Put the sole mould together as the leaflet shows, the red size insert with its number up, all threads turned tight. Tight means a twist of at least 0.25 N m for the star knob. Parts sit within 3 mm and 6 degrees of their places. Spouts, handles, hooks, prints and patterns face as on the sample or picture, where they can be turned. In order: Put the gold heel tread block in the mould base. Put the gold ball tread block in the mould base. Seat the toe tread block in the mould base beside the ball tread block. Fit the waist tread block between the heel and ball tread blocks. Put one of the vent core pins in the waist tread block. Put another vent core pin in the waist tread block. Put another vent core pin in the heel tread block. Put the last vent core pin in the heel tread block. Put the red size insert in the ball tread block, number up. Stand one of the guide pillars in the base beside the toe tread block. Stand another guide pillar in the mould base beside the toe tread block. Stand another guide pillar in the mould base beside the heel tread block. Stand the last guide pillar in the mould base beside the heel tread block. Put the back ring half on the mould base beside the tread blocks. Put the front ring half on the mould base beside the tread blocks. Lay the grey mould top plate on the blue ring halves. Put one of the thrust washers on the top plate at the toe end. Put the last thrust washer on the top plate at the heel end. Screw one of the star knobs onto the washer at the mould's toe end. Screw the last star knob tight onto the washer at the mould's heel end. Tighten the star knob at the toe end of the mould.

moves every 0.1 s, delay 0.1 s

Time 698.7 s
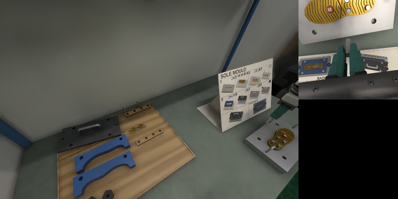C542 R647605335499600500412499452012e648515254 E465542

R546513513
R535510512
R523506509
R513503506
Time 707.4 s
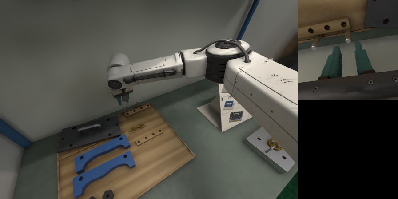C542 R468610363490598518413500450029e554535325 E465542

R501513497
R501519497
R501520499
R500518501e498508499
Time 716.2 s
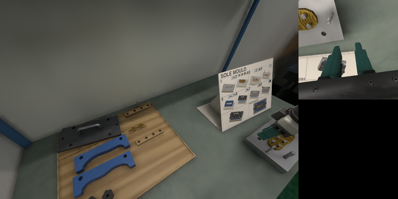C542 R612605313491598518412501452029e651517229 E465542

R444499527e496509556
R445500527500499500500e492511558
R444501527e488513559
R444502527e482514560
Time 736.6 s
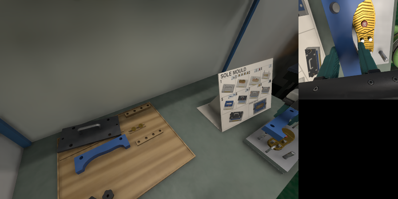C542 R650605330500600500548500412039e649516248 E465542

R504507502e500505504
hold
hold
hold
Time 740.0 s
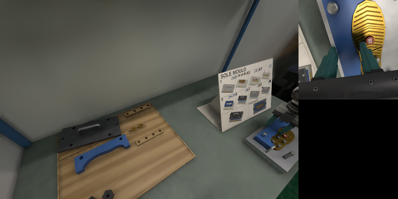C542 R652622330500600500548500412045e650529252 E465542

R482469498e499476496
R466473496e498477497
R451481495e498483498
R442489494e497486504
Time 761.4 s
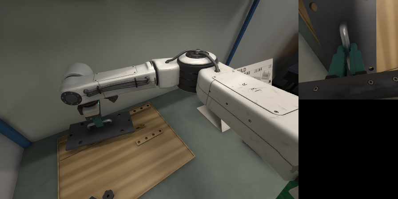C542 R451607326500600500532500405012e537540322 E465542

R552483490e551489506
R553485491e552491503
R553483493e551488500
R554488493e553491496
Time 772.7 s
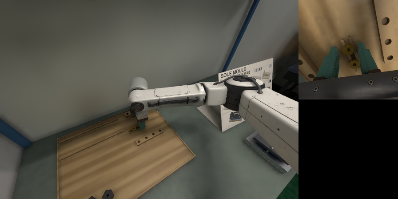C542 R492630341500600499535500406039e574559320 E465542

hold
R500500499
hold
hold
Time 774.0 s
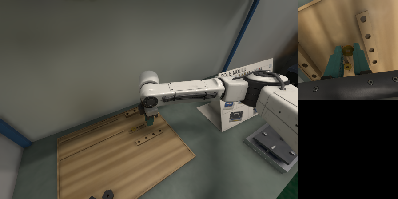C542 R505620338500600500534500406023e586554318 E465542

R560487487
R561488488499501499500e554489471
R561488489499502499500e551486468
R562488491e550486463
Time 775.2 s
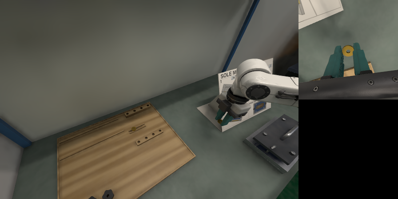C542 R587604328499600500529500404023e646537265 E465542

R561490499500501499500
R561490499
R562491499500501500500
R563492500500501500500e506490475
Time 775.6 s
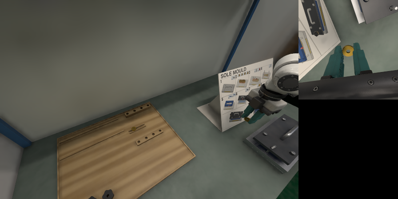C542 R614600327500600500528500404023e650534249 E465542

R562493501
R562494502500501499500
R562495504500502499500
R562497506e500498499
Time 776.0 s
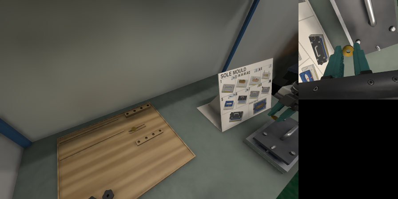C542 R637598328500600500527500404023e651532244 E465542

R562500507e500500505
R562503509500501499500e498501513
R560507510e498504518
R554512510500501499500
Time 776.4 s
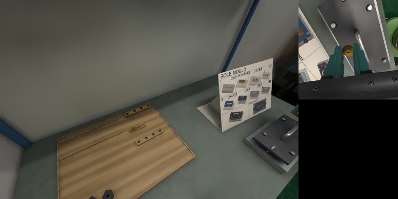C542 R664598331500600499525500403023e651532246 E465542

R545517509
R529518507501501499500
R514517504
R505511502
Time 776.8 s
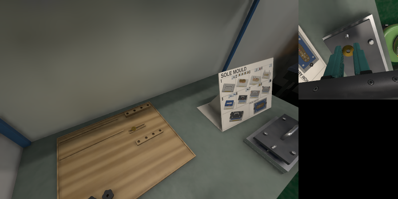C542 R681604334500600500524500403023e649536254 E465542

hold
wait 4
R499499500
hold
hold
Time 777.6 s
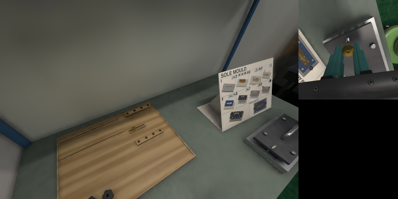C542 R681606335500600500524500403023e649538255 E465542

hold
R502505501
R504511501
R504513501
R503511501e499503506
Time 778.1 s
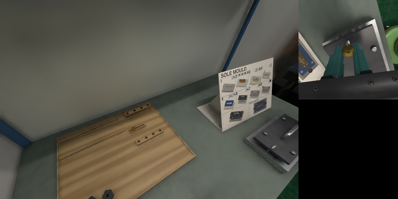C542 R682609335500600500524500403023e648539256 E465542

R502508500
R501506500500500500500
R500508499
R499510500
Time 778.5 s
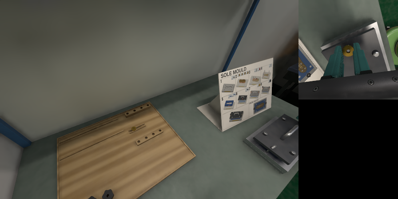C542 R683613335500600500524500403023e648541257 E465542

R500511500
R500510500
hold
R500501500
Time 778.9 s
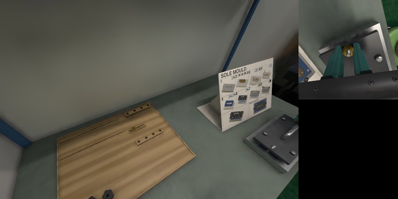C542 R683617335500600500524500403023e647543258 E465542

hold
hold
R500501500500500500511
hold
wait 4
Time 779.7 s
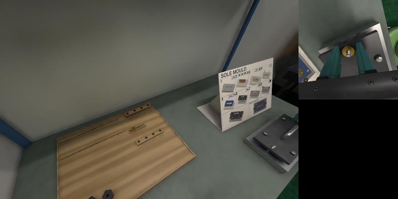C542 R683617335500600500524500403034e647544258 E465542

R499495500500500500506
R499487499
R493477498
R483470497e505482486
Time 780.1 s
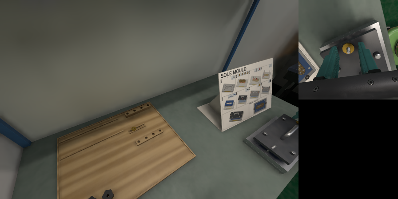C542 R683614335500600500524500403040e648542257 E465542

R469469495e506479480
R456471492500499500500e506480476
R445477491e505485478
R441483490500499501500e504488482
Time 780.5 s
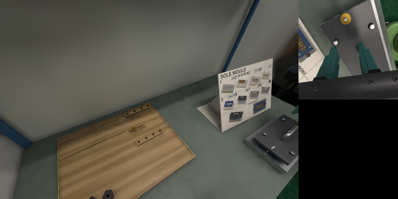C542 R667602332501600500525500403040e650536249 E465542

R439489490499499501500
R438491492
R437495494500499501500
R437498496500498501500e499499507
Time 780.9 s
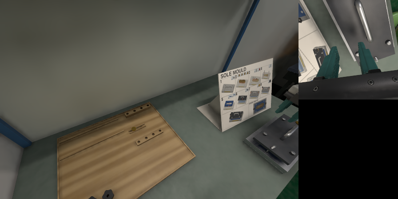C542 R641597328501600500526500403040e651531243 E465542

R437501498e498499514
R437503500e497502520
R437505501500499501500e496504525
R437506503
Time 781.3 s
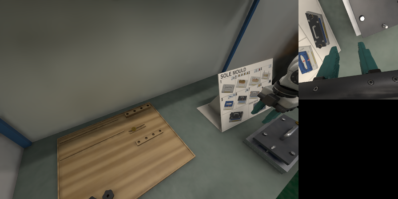C542 R611598328500600500528500404040e650532251 E465542

R438508504500499500500
R438510505
R439511506500499501500
R439511507500498501500
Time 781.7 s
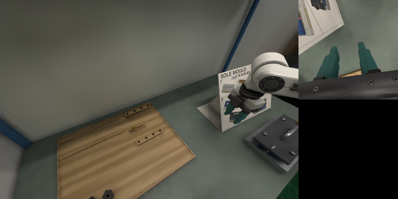C542 R588601329500600500529500404040e646535264 E465542

R439512506e475511547
R439512506500499500500e471508548
R439511506
R439512505500499500500
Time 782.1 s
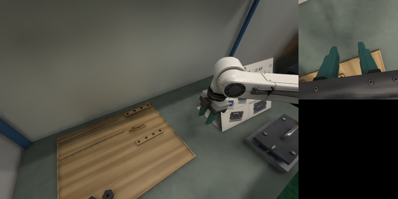C542 R561606332500600500531500405040e636539284 E465542

R439512505
R439512505500499501500
R439512504500499501500
R439512503
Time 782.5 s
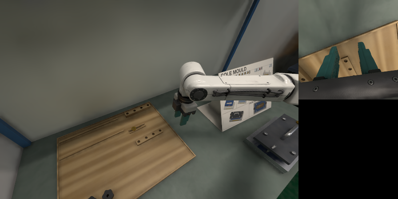C542 R535611334500600499532499405040e618545303 E465542

R439513503501499500500e448510529
R440513503501498500500e447508525
R440513502e445509521
R440513501500499501500e444510517
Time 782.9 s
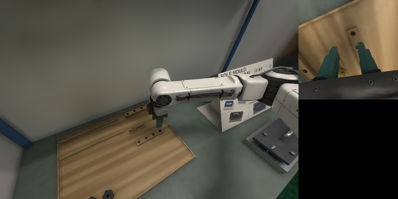C542 R509618335501600500534500406040e595550316 E465542

R445511501500499501500
R454509501
R467507501
R479505500
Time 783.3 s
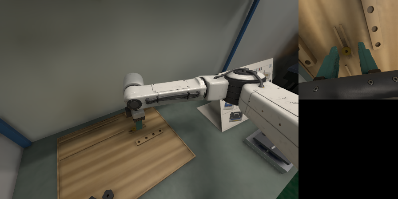C542 R487622336500600499535499406040e573554321 E465542

R489502500
hold
hold
hold
hold
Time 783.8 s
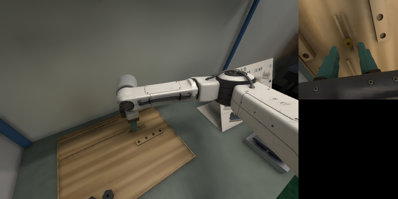C542 R482623336500600500535500406040e567555322 E465542

hold
hold
R501499500
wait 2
R500500500
R500502500
R500509500
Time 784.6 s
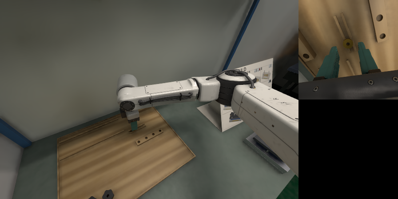C542 R483623336500600500535500406040e567555322 E465542

R500517500
R500519500
R500515500500500500460
R500508500
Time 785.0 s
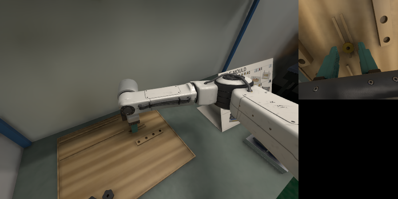C542 R483629336500600500535500406040e566558321 E465542

R500503499
hold
hold
hold
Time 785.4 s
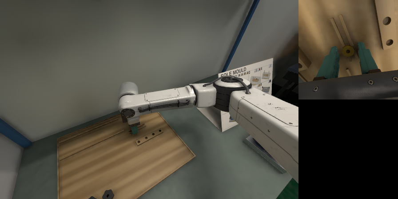C542 R483631336500600500535500406040e566560320 E465542

hold
hold
hold
hold
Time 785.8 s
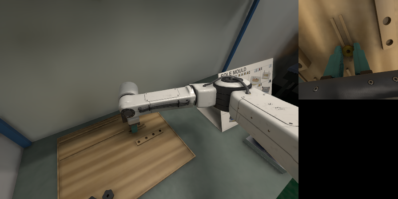C542 R483631336500600500535500406023e566560320 E465542

R500498500
R500492500e501492502
R502484500
R512480497
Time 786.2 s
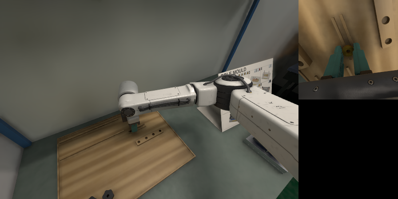C542 R483628336500600500535500406023e567557321 E465542

R524480495
R539483492500501500500
R551486489
R558490487500501500500e558492485
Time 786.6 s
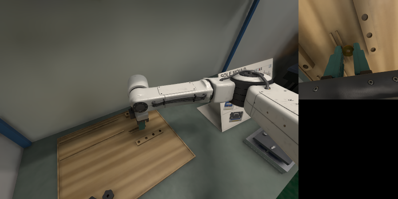C542 R495622333500600500534500406023e577555320 E465542

R559492487499502500500
R560494489499502499500
R561494491
R560494492500501499500
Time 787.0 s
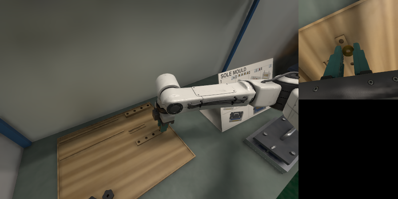C542 R521618328500600500532500405023e602552312 E465542

R560493492
R560494493499501500500e548485461
R561494494499502500500
R561493494
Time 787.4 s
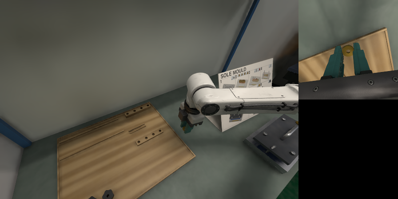C542 R547615325500600500530500405023e624547296 E465542

R560493493500501500500
R560494493500501499500
R559494492500502499500
R559493490
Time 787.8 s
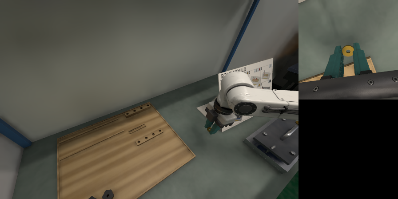C542 R573613322500600500528500404023e640542275 E465542

R559493487500501500500
R559494484500501500500e517483445
R558494481500502500500
R556493479
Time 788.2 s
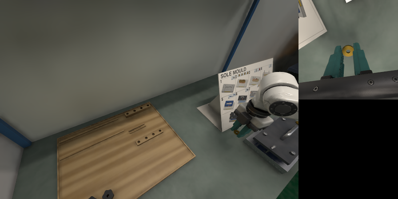C542 R598610316500600500526500404023e650535252 E465542

R554493478500501499500
R548494479500501499500
R539496481500501500500
R526497487499501500500
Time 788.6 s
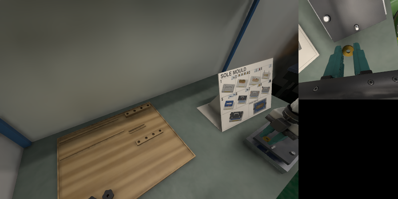C542 R620607307500600500525500403023e652530231 E465542

R516498492
R507499496
hold
hold
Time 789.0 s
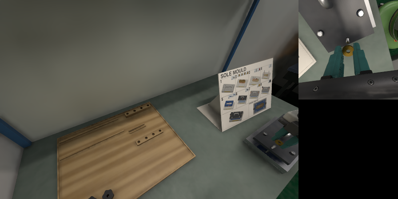C542 R626607304500600499524499403023e652529224 E465542

hold
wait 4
R501505501
R503511501
R504512501
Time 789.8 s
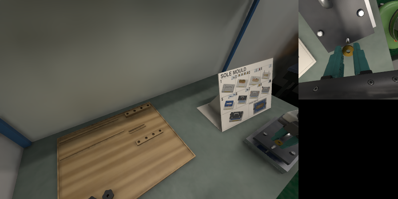C542 R626607304500600499524499403023e652529225 E465542

R503510501
R501508500
R500507500
R500508500
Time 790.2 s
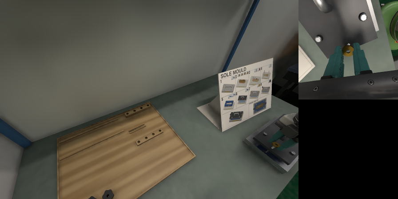C542 R627612305500600499524499403023e652532225 E465542

R500510500e500505501
R500512500501500500500e500504499
R500510500e500504499
Re500503499
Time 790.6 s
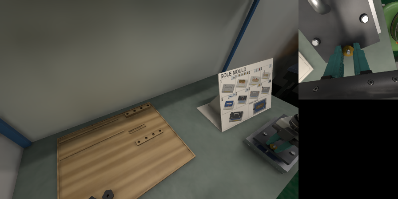C542 R627616305500600500524500403023e652534225 E465542

R500501500
hold
hold
R500501500500500500511
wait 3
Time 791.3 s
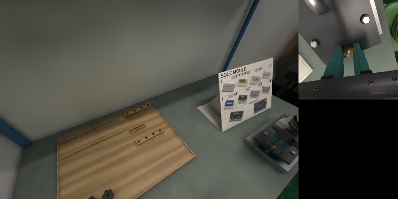C542 R627617305500600500524500403023e652535225 E465542

hold
hold
R499495500500500500515
R499487500
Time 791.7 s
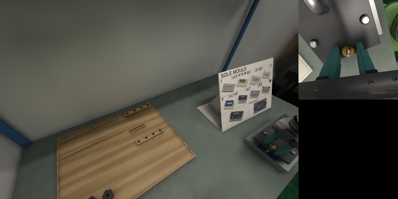C542 R627617305500600500524500403038e652534225 E465542

R497474502
R492463504
R482460509
R470463515500501500500
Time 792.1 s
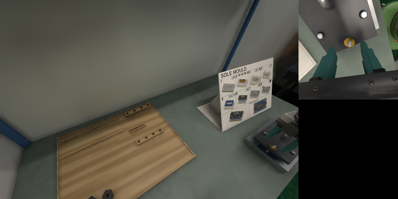C542 R626607305500600500524500403048e652528226 E465542

R458473521
R449485525e498492547
R445496527e495498555
R443504526e490504560
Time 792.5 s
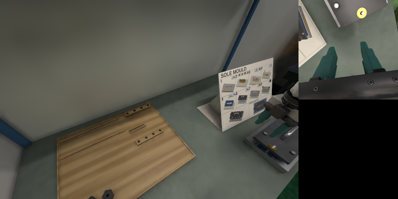C542 R609596314500600500523500403048e651522240 E465542

R441508523500501501500
R440509519
R439509514500501500500
R438509509
